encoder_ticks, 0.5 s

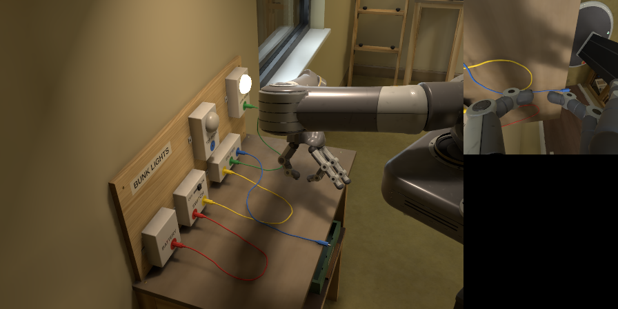R joints -51 87 -70 113 -52 -112 -43, 480 47 112, -21 29 -93, -94 -32 11, 23, tips 0 -25 158, 30 125 157, 0 22 160, -30 125 157. Torso joints 927. Camera -273 885 976, 66 -50 -56, -64 -76 -7
1472,3032,1246,3335,1458,773,1557,23,0,-25,158,30,125,157,0,22,160,-30,125,157,927

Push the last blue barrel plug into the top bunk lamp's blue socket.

1343,3112,1231,3340,1452,701,1286,24,0,-25,158,30,124,157,0,22,160,-30,125,157,927
